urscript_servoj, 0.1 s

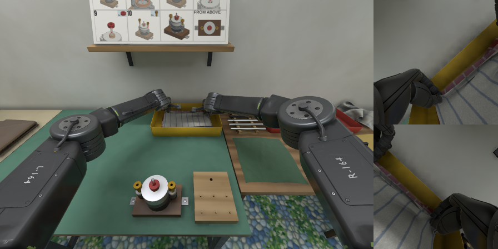R joints 97 14 -121 58 -122 38 -106, 750 -96 42, 26 -1 -97, 97 0 26, 0, tips 14 38 102, 17 49 105, 4 49 105, -11 44 103, -23 46 92. L joints 87 14 -98 50 51 -43 57, 768 97 45, 26 0 -97, -97 1 -26, 2, tips 11 -34 105, 16 -44 106, 3 -55 104, -11 -44 103, -23 -45 92. Torso joints 597. Base. Head 0 40. Camera 140 0 477, 76 0 -65, 0 -100 0
servoj([1.6957, 0.2430, -2.1042, 1.0201, -2.1300, 0.6640, -1.8579]) # right
rq_move(255) # right
set_thumb([0.014, 0.038, 0.102]) # right
set_index([0.017, 0.049, 0.105]) # right
set_middle([0.004, 0.049, 0.105]) # right
set_ring([-0.011, 0.044, 0.103]) # right
set_little([-0.023, 0.046, 0.092]) # right
servoj([1.5099, 0.2417, -1.7027, 0.8661, 0.8843, -0.7533, 0.9894]) # left
rq_move(247) # left
set_thumb([0.011, -0.034, 0.105]) # left
set_index([0.016, -0.044, 0.106]) # left
set_middle([0.003, -0.055, 0.104]) # left
set_ring([-0.011, -0.044, 0.103]) # left
set_little([-0.023, -0.045, 0.092]) # left
set_torso([0.597])
set_base([0.000, 0.000, 0.0000])
set_head([-0.0004, 0.6988])

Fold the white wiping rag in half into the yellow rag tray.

servoj([1.7201, 0.2477, -2.0994, 1.0294, -2.1464, 0.6677, -1.8468]) # right
set_thumb([0.014, 0.050, 0.096]) # right
set_index([0.017, 0.039, 0.102]) # right
set_middle([0.003, 0.044, 0.102]) # right
set_ring([-0.011, 0.045, 0.103]) # right
servoj([1.5495, 0.2545, -1.7236, 0.8978, 0.8811, -0.7571, 1.0180]) # left
rq_move(254) # left
set_thumb([0.015, -0.057, 0.095]) # left
set_index([0.016, -0.029, 0.100]) # left
set_middle([0.003, -0.055, 0.103]) # left
set_little([-0.024, -0.046, 0.092]) # left
set_head([-0.0019, 0.6991])
